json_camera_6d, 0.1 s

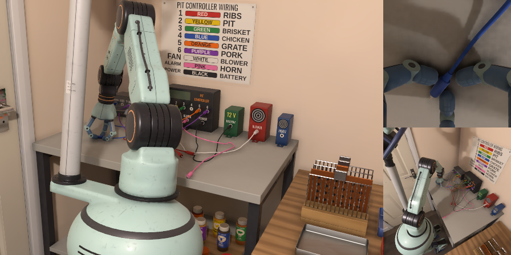R -351 44 1576, -19 93 30, -7 29 -95, 23, tips 0 -20 133, 16 9 132, -17 10 133. Base. Camera 529, 4 -95 -30
{"arm": {"position": [-0.351, 0.044, 1.576], "rotation": [0.979, 0.206, -0.010, -0.071, 0.292, -0.954], "gripper": 0.023, "thumb": [0.000, -0.020, 0.133], "index": [0.016, 0.009, 0.132], "middle": [-0.017, 0.010, 0.133]}, "base": [0.000, 0.000, 0.000]}

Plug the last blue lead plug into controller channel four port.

{"arm": {"position": [-0.351, 0.045, 1.576], "rotation": [0.978, 0.207, -0.010, -0.071, 0.291, -0.954], "gripper": 0.016, "thumb": [0.000, -0.016, 0.133], "index": [0.013, 0.007, 0.133], "middle": [-0.013, 0.008, 0.133]}, "base": [0.000, 0.000, 0.000]}
